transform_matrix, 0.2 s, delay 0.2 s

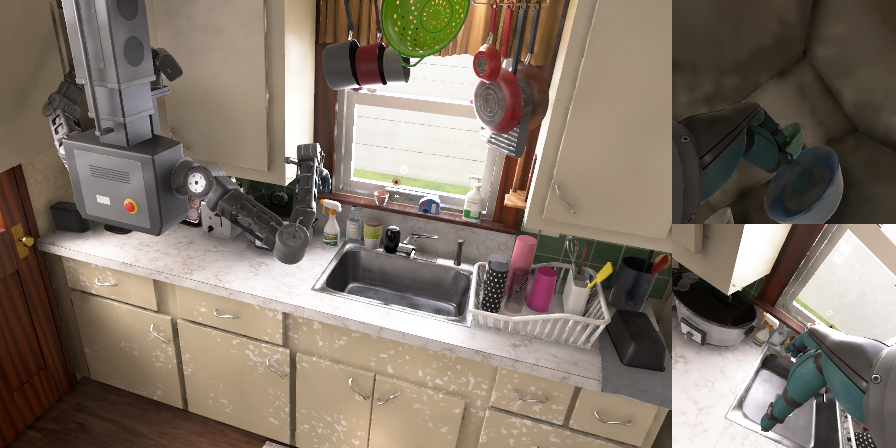R 418 -456 415, 0 0 -100, 100 0 0, 96, tips 15 -12 123, 21 106 124, 4 106 125, -13 107 122. L 684 465 805, 62 1 -79, -79 -1 -62, 0, tips 16 -39 124, 22 -52 125, 5 -50 124, -12 -56 121. Base. Camera -1169 -1100 1176, 84 30 -46, 35 -94 4
right matrix: -0.001 1.000 0.000 0.418 1.000 0.001 -0.001 -0.456 -0.001 0.000 -1.000 0.415; gripper: 0.096; thumb: 0.015 -0.012 0.123; index: 0.021 0.106 0.124; middle: 0.004 0.106 0.125; ring: -0.013 0.107 0.122
left matrix: 0.012 -0.787 0.616 0.684 -1.000 -0.010 0.006 0.465 0.001 -0.616 -0.787 0.805; gripper: 0.000; thumb: 0.016 -0.039 0.124; index: 0.022 -0.052 0.125; middle: 0.005 -0.050 0.124; ring: -0.012 -0.056 0.121
base: 0.000 0.000 0.000

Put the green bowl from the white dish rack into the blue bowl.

left matrix: 0.008 -0.865 0.501 0.682 -1.000 -0.008 0.001 0.467 0.003 -0.501 -0.865 0.783; thumb: 0.017 -0.061 0.115; index: 0.020 -0.036 0.118; middle: 0.005 -0.046 0.121; ring: -0.012 -0.053 0.121
